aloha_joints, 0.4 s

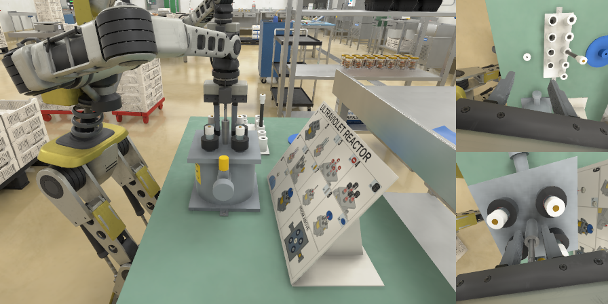R joints 107 13 -103 94 -74 80 -29, 416 0 216, 0 0 -100, 96 27 0, 32. L joints 159 87 -127 121 -70 115 -53, 290 379 332, 0 0 -100, 100 0 0, 59. Torso joints 373. Base. Camera 641 -725 523, -26 85 -45, 96 29 1
[2.768, 1.523, -2.211, 2.107, -1.227, 2.014, -0.923, 0.53, 1.872, 0.235, -1.805, 1.634, -1.283, 1.397, -0.504, 0.29, 0.373, 0.000, 0.000, 0.000]

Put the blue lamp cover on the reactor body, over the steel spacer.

[2.728, 1.483, -2.225, 2.051, -1.240, 1.962, -0.918, 0.53, 1.902, 0.238, -1.778, 1.623, -1.253, 1.433, -0.514, 0.29, 0.373, 0.000, 0.000, 0.000]
